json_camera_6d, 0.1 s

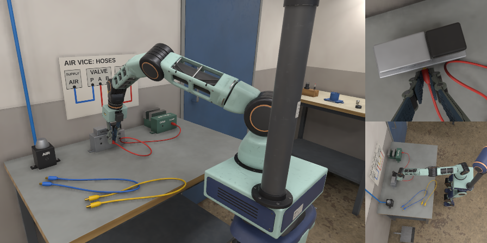R -336 84 1229, -20 84 51, 73 -22 65, 15. Base. Camera 540, 1 -95 -32
{"arm": {"position": [-0.336, 0.084, 1.229], "rotation": [-0.656, -0.499, 0.566, 0.728, -0.219, 0.650], "gripper": 0.015}, "base": [0.000, 0.000, 0.000]}

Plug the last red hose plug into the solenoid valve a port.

{"arm": {"position": [-0.344, 0.082, 1.237], "rotation": [-0.652, -0.511, 0.560, 0.729, -0.219, 0.649], "gripper": 0.000}, "base": [0.000, 0.000, 0.000]}
